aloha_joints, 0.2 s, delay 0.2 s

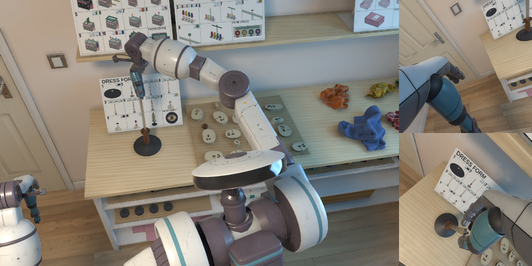R joints 138 2 -103 46 105 -89 47, 884 95 1159, -46 3 -89, 88 -8 -46, 24, tips 21 36 153, 30 80 155, 6 80 154. L joints 27 60 46 120 71 -103 7, 503 597 1106, 0 0 -100, -100 0 0, 119, tips 22 14 152, 30 -130 154, 6 -130 154. Torso joints 411. Base. Camera -305 301 2150, 63 -27 -73, -38 -92 1
[0.470, 1.053, 0.800, 2.092, 1.247, -1.796, 0.128, 1.00, 0.022, 0.014, 0.152, 0.030, -0.130, 0.154, 0.006, -0.130, 0.154, 2.414, 0.035, -1.802, 0.795, 1.826, -1.545, 0.822, 0.20, 0.021, 0.036, 0.153, 0.030, 0.080, 0.155, 0.006, 0.080, 0.154, 0.411, 0.000, 0.000, 0.000]

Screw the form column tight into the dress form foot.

[0.468, 1.050, 0.800, 2.092, 1.245, -1.795, 0.127, 1.00, 0.022, 0.014, 0.152, 0.030, -0.130, 0.154, 0.006, -0.130, 0.154, 2.348, -0.025, -1.671, 0.655, 1.820, -1.547, -0.046, 0.20, 0.021, 0.036, 0.153, 0.030, 0.080, 0.154, 0.006, 0.079, 0.154, 0.412, 0.000, 0.000, 0.000]
